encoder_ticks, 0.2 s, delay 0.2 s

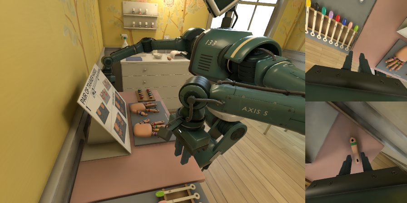R joints 81 42 -100 62 96 -65 -29, 589 -316 32, 11 12 -99, 74 -67 0, 28. L joints 70 87 -72 125 88 -89 51, 335 365 144, 0 -1 -100, 22 -97 1, 21. Torso joints 390. Base. Camera 495 621 488, -21 -84 -50, -97 22 4
2972,2527,912,2755,3144,1310,1714,28,2840,3032,1232,3471,3051,1038,2631,21,390,0,0,2048

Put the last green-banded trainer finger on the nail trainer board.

2955,2519,914,2740,3141,1323,1704,28,2840,3032,1232,3471,3051,1038,2631,21,390,0,0,2048
